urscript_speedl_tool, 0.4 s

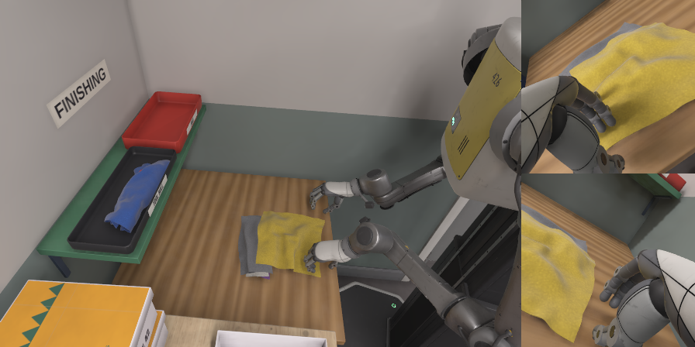R 261 844 761, -33 94 0, -91 -32 26, 32, tips 15 27 134, 25 75 135, 6 75 135, -11 75 131. L 237 855 529, 6 100 6, 99 -5 -16, 39, tips 14 -23 134, 25 -78 135, 6 -79 136, -12 -79 131. Base. Camera 885, 3 66 75, 100 -4 0

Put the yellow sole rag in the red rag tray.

speedl(in_tool([0.006, 0.031, -0.040, 0.19, -0.10, 0.10]), a=5) # right
rq_move(158) # right
set_thumb([-0.001, -0.008, 0.000]) # right
set_index([0.000, 0.008, 0.000]) # right
set_middle([0.000, 0.008, 0.000]) # right
set_ring([0.000, 0.008, 0.000]) # right
speedl(in_tool([0.002, -0.016, -0.026, 0.05, 0.01, 0.03]), a=5) # left
rq_move(153) # left
set_thumb([0.001, 0.003, 0.000]) # left
set_index([0.000, 0.000, 0.000]) # left
set_middle([0.000, 0.000, 0.000]) # left
set_ring([0.000, -0.002, 0.000]) # left
set_base([0.000, 0.000, 0.000])
